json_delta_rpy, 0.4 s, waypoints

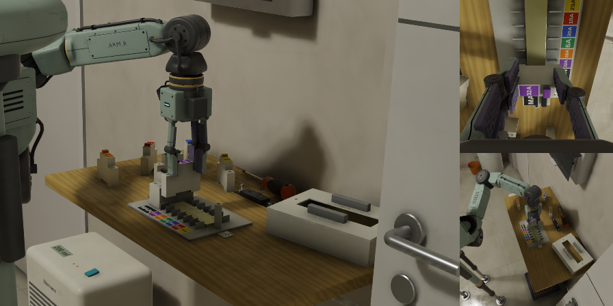R 580 -121 100, -1 -1 -100, -93 36 0, 43. Base. Camera -564 -898 543, 82 49 -29, 52 -85 3

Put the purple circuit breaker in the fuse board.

{"arm": {"position": {"x": 0.9, "y": 1.2, "z": -13.9}, "rotation": {"roll": 0.0, "pitch": -0.2, "yaw": 0.2}, "grip": 0.27}, "base": {"forward": -0.1, "left": 0.1, "turn_left": 0.0}}
